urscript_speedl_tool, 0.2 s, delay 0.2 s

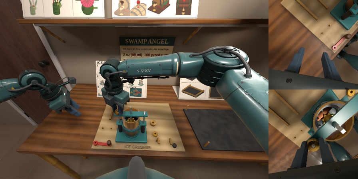R -77 348 294, -1 100 0, 83 0 -56, 26. L -280 366 312, 30 94 16, 47 0 -88, 41. Base. Camera 549, 0 61 80, 100 0 0

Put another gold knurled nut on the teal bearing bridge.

speedl(in_tool([0.000, 0.000, 0.000, 0.00, -0.03, 0.02]), a=5) # right
rq_move(161) # right
speedl(in_tool([0.000, 0.000, 0.000, 0.00, 0.00, 0.00]), a=5) # left
rq_move(161) # left
set_base([0.000, 0.000, 0.00])
